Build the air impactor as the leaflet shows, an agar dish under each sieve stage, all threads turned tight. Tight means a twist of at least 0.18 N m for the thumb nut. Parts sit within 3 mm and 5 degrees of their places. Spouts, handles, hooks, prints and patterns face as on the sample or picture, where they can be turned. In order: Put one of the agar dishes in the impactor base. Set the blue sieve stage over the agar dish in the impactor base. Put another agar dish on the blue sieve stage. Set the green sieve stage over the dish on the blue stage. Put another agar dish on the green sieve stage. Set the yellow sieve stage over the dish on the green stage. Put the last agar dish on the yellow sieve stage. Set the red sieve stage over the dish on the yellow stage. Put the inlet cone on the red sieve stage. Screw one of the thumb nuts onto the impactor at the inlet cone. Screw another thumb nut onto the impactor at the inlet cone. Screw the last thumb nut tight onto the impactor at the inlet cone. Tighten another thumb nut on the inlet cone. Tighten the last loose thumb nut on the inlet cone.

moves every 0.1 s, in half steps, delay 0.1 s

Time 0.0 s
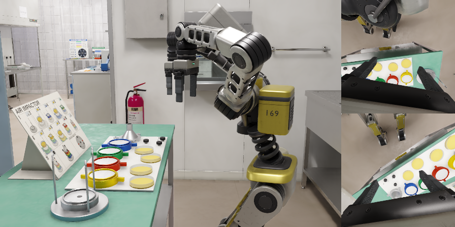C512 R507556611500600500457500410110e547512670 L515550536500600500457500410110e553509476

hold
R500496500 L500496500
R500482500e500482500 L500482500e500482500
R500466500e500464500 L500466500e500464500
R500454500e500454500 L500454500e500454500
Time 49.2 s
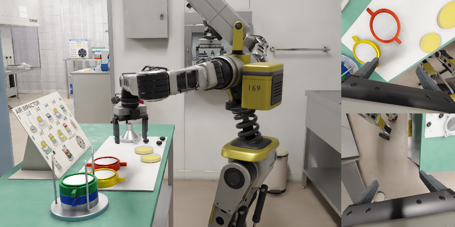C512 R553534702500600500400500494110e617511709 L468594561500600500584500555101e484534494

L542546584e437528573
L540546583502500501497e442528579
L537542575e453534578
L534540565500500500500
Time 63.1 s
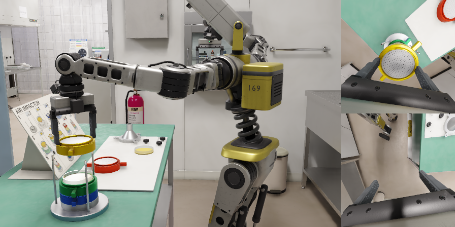C512 R553534702500600500400500494110e617511709 L433571489500600500583500555096e503528481

L500498503500500500500
hold
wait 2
L500520500
L500544500
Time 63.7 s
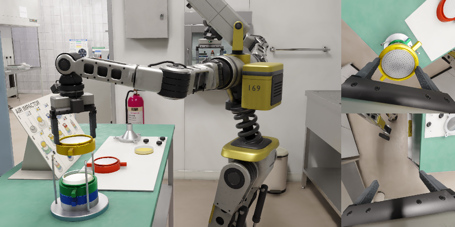C512 R553534702500600500400500494110e617511709 L433571489500600500583500555096e503528481

L500566500
L500576500
L500566500
L500546500
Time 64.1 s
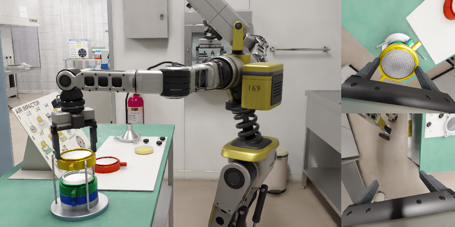C512 R553534702500600500400500494110e617511709 L433586489500600500583500555096e504528480

L500530500e498510499
L500522500e500510500
L499518502e499502502
L500516500
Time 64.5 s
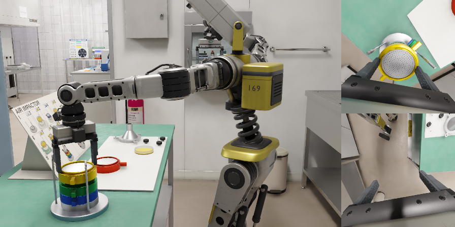C512 R553534702500600500400500494110e617511709 L432593490500600500583500555096e503529481

L500508500
hold
L502500501
hold
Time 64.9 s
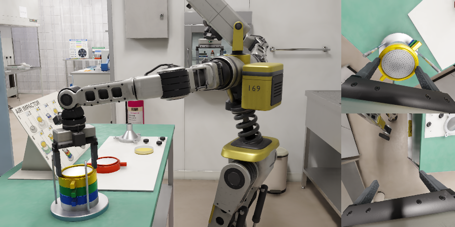C512 R553534702500600500400500494110e617511709 L432595490500600500583500555096e503529481

L500500500500500500513
L500500500
L500496500
L500478500
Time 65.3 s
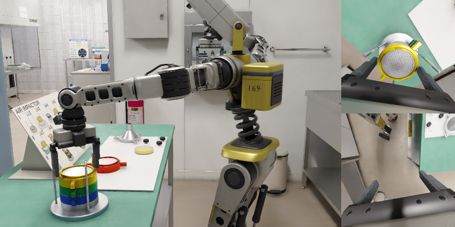C512 R553534702500600500400500494110e617511709 L432595490500600500583500555109e503529481

L500454500
L502426501
L504410508
L512426536
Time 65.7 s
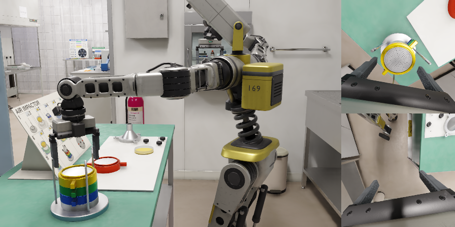C512 R553534702500600500400500494110e617511709 L433585490500600500583500555109e504529480

L522454568
L530480590
L532498599e497504500
L533506601e488508505
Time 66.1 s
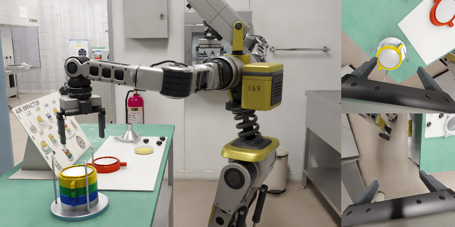C512 R553534702500600500400500494110e617511709 L437574505499600499583501555109e504528480

L532508602e480506509
L533512601e477502512
L533516601e470504514
L533526598
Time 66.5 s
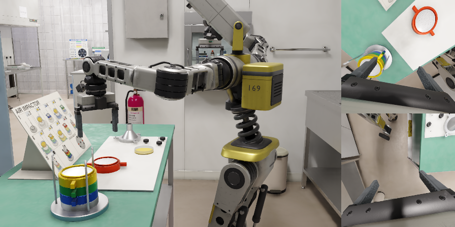C512 R553534702500600500400500494110e617511709 L444576527500600499583501555109e499529483

L532530596500500500497
L530536595
L530536595
L531538594
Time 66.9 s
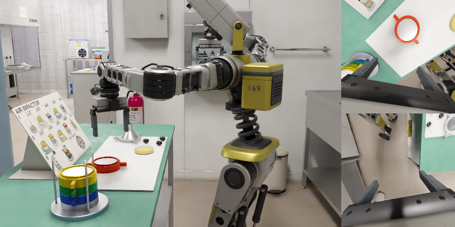C512 R553534702500600500400500494110e617511709 L450582545500600499583501555106e492531487

L531538594
L531538594
L530536595503502500496
L530536595e447518570
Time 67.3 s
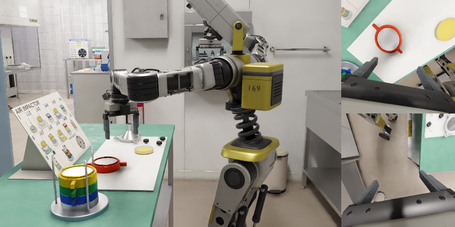C512 R553534702500600500400500494110e617511709 L458591568500600499583500555106e477536501

L531536594500500500495e449518577
L531536594
L531538594
L529538594
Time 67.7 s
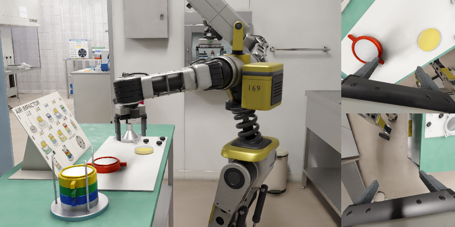C512 R553534702500600500400500494110e617511709 L464598587500600500584500555101e468539515

L530536592502500501500
L528534585
L525532573502500501497
L519532552
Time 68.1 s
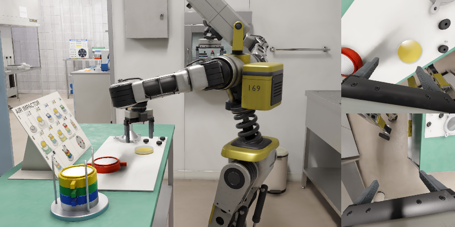C512 R553534702500600500400500494110e617511709 L470607608500600500583500555099e462547539

L512526533
L503516515
hold
L500500500
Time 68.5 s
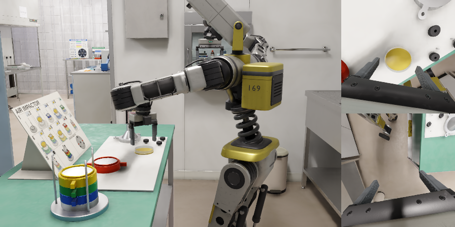C512 R553534702500600500400500494110e617511709 L472612615500600500583500555098e462550543

hold
hold
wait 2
L501512498
L501524498
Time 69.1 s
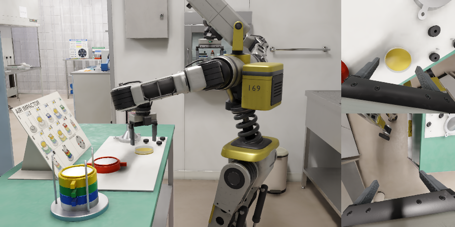C512 R553534702500600500400500494110e617511709 L472612614500600500583500555098e463550543

L501530498
L500526500e500502503
L502522501e500502503
L500518500
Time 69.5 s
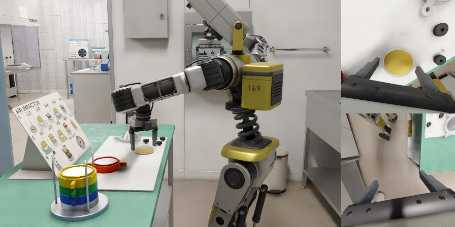C512 R553534702500600500400500494110e617511709 L473618614500600500583500555098e463551544

L501514498
hold
hold
L499498502500502500486
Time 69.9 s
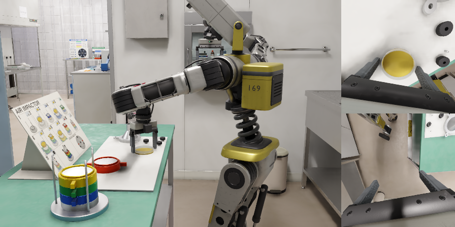C512 R553534702500600500400500494110e617511709 L473620614500600500583500555098e463552544

hold
L500500500500500500500
L500500500500498500497
hold
